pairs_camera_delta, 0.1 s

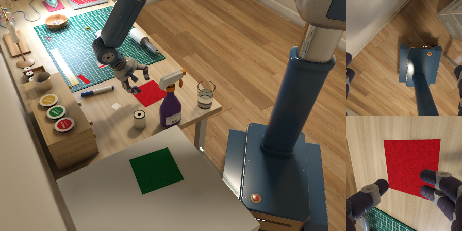R -124 -126 1199, 42 36 83, -67 74 1, 40, tips 0 -29 145, 12 28 147, -12 28 147. L 628 5 509, 0 69 72, -97 -17 16, 126, tips 0 75 145, 12 -74 147, -12 -74 147. Camera 859, 0 -69 -72

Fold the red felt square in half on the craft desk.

R: position x=+6 y=-4 z=+19 rotation rx=+0.0 ry=-0.1 rz=+0.0 thumb thumb_x=+0 thumb_y=+0 thumb_z=+0 index index_x=+0 index_y=+0 index_z=-1 middle middle_x=+0 middle_y=+0 middle_z=-1 | L: position x=+0 y=+0 z=+0 rotation rx=-0.1 ry=+0.0 rz=+0.0
